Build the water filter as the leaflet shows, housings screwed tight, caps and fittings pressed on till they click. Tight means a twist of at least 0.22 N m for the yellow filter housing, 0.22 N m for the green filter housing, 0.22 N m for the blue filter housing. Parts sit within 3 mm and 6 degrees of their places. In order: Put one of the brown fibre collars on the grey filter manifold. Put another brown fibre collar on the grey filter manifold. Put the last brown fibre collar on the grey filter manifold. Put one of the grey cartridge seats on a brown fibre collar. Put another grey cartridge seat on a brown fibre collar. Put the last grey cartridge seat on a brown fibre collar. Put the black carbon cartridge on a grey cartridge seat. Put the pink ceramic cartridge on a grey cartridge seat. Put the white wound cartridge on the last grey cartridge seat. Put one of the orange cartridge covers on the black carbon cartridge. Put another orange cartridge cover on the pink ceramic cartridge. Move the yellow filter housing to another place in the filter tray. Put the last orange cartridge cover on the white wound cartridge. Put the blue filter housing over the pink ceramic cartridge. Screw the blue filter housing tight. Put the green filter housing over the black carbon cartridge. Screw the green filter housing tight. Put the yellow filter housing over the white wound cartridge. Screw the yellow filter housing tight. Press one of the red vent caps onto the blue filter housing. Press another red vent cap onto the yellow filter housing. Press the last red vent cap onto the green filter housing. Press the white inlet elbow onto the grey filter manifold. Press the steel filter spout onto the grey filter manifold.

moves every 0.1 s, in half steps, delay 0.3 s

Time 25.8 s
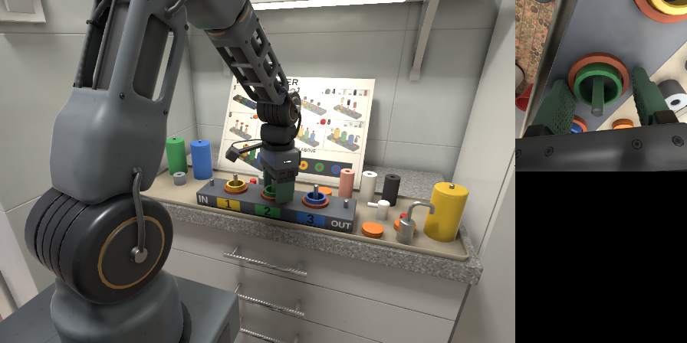C524 R505581398500600500467500594065e470478343

R499448503
R498428511500502500500
R493436536500508500497
R483466566500518500500
R477504589500524500500
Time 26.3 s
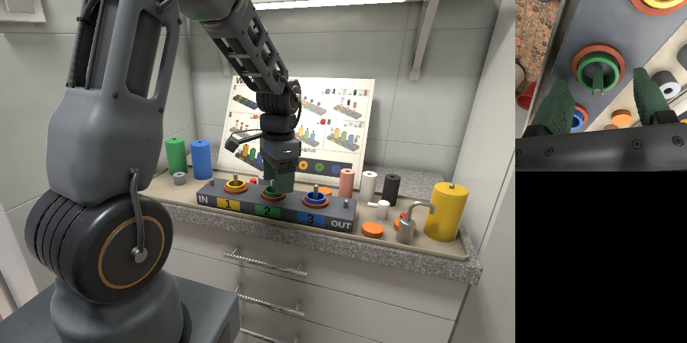C524 R505574398500600500467500594065e468476340

R476532595500524500497
R479546585501522502497
R484550570501518502497
R489544548500512500497
R493536529500508500497
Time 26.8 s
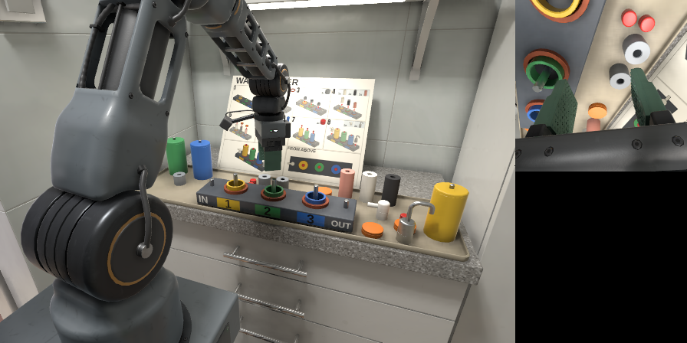C524 R500572419500600500485500599059e469482352

R497524514502504499497
R499512506503502501497
R498504501500500500497
R500500500500500500497
R500500500500500500497
